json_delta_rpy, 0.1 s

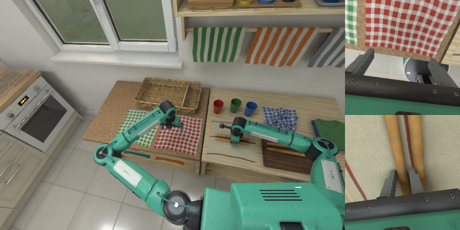R 567 6 17, 0 1 -100, 100 -2 0, 26. L 495 391 185, 0 0 -100, 0 -100 0, 110. Base. Camera 19 180 1038, 55 22 -80, 23 -97 -11

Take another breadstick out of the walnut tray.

{"right": {"position": {"x": -0.5, "y": -0.5, "z": -0.1}}}
